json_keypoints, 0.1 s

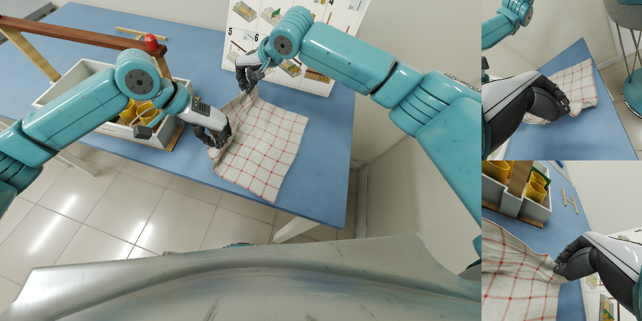R 605 -62 90, 0 0 -100, 81 59 0, 0, tips 15 42 123, 21 54 125, 5 53 125. L 418 41 85, 0 0 -100, 3 100 0, 0, tips 15 -42 123, 21 -55 124, 4 -55 124. Base. Camera 144 -5 494, 47 -4 -88, -8 -100 0
{"right": {"points": [604.9, -61.7, 209.6, 596.9, -67.6, 89.6, 613.1, -55.8, 89.6], "thumb": [15.2, 42.1, 123.3], "index": [20.8, 54.4, 125.1], "middle": [4.5, 52.6, 124.6]}, "left": {"points": [418.7, 40.9, 205.5, 418.6, 51.0, 85.5, 418.1, 31.0, 85.4], "thumb": [15.2, -41.5, 122.7], "index": [21.4, -55.0, 124.5], "middle": [4.0, -54.6, 124.1]}, "base": [0.0, 0.0, 0.000]}

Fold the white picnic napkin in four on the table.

{"right": {"points": [596.7, -77.1, 216.6, 589.0, -83.8, 96.6, 604.5, -70.4, 96.6], "thumb": [17.2, 54.9, 118.3], "index": [20.8, 44.2, 121.1], "middle": [3.9, 50.2, 123.2]}, "left": {"points": [408.4, 25.6, 215.5, 409.3, 35.7, 95.5, 406.9, 15.8, 95.5], "thumb": [16.2, -52.1, 118.7], "index": [20.6, -46.9, 121.3], "middle": [4.8, -51.7, 123.0]}}
